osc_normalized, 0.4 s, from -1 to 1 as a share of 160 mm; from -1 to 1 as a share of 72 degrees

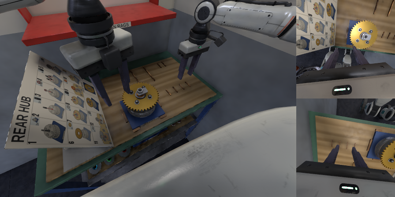R 463 -379 144, 0 0 -100, -8 100 0, 54. L 375 -31 244, 0 0 -100, 36 -93 0, 60. Base. Head -24 52. Camera 139 -30 501, 57 -25 -79, -40 -92 0

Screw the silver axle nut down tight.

done
